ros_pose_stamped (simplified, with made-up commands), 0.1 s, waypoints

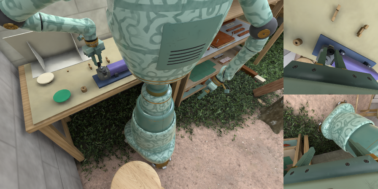R -23 -343 644, 11 44 -89, -53 78 32, 110. L 260 274 877, 1 0 -100, 46 -89 0, 24. Base. Camera -481 254 1408, 60 -21 -77, -34 -94 -1
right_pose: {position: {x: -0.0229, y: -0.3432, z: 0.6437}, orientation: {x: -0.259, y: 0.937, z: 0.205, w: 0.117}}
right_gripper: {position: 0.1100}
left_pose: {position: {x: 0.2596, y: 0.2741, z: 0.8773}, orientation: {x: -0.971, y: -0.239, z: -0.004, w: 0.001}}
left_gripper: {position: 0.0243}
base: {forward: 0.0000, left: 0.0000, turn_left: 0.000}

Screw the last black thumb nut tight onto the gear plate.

right_pose: {position: {x: -0.0228, y: -0.3432, z: 0.6434}, orientation: {x: -0.262, y: 0.934, z: 0.209, w: 0.123}}
left_pose: {position: {x: 0.2593, y: 0.2738, z: 0.8779}, orientation: {x: -1.000, y: 0.012, z: -0.003, w: 0.004}}
left_gripper: {position: 0.0204}
base: {forward: -0.0001, left: 0.0001, turn_left: 0.001}
